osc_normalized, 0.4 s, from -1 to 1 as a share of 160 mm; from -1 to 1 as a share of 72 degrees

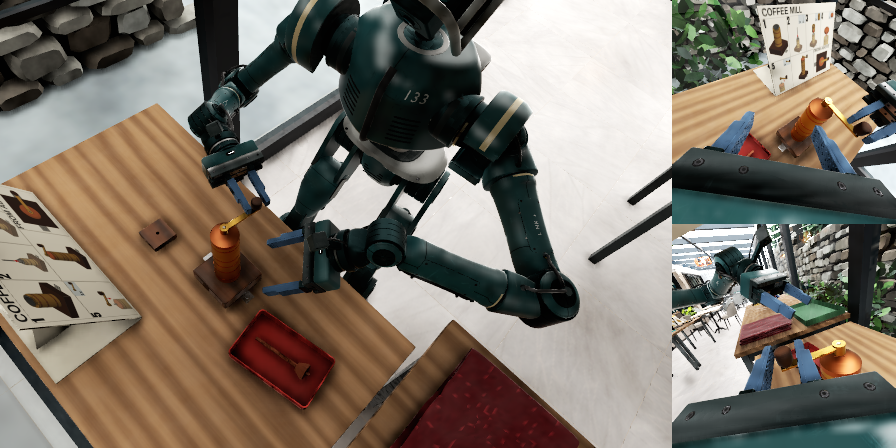R 413 -65 1012, 33 94 -10, 94 -33 -2, 29. L 498 53 1031, 49 -65 -59, -79 -61 1, 80. Base. Camera 769 242 1754, -49 -19 -85, -60 78 17

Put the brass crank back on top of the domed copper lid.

[0.004, 0.010, 0.006, -0.143, 0.072, -0.148, 0.47, 0.000, 0.000, 0.000, 0.000, 0.000, 0.000, -0.46, 0.000, 0.000, 0.000]
